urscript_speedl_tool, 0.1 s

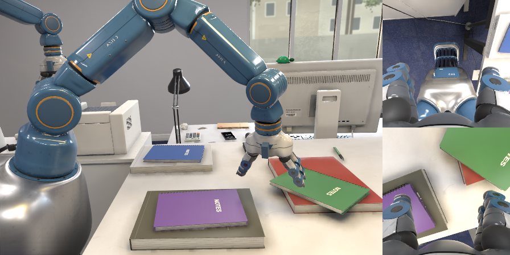R 178 312 647, 10 98 15, 91 -3 -42, 115, tips 0 -72 116, 15 70 117, -15 71 117. L -477 129 1023, 0 100 0, 100 0 -4, 115, tips 0 72 116, 15 -71 117, -15 -71 117. Camera 425, -1 28 96, 100 5 0

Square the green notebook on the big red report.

speedl(in_tool([0.060, 0.250, 0.028, -0.05, -0.32, 0.73]), a=5) # right
rq_move(0) # right
set_thumb([0.000, 0.000, 0.000]) # right
set_index([0.000, 0.000, 0.000]) # right
set_middle([0.000, 0.000, 0.000]) # right
speedl(in_tool([0.000, 0.000, 0.000, 0.00, 0.00, 0.00]), a=5) # left
rq_move(0) # left
set_thumb([0.000, 0.000, 0.000]) # left
set_index([0.000, 0.000, 0.000]) # left
set_middle([0.000, 0.000, 0.000]) # left
